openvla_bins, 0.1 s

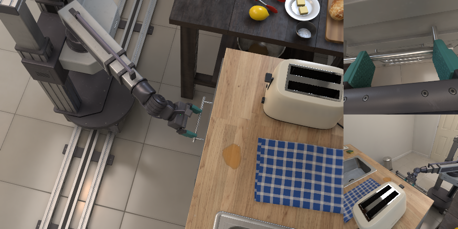R 89 33 1712, 81 38 44, -22 90 -37, 94. Camera 1648, -2 -38 -93

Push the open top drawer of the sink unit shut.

137 130 127 128 128 128 255
